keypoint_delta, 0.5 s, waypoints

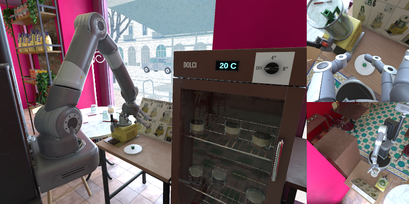R -157 430 1111, -7 84 54, 97 18 -16, 36, tips 0 -30 176, 30 125 157, 0 28 178, -30 124 157. Base. Camera 639, 0 26 97, 100 1 0

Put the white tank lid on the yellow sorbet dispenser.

R485638454544518488537493492t500500500i500500500m500500500r500500500 B500500500
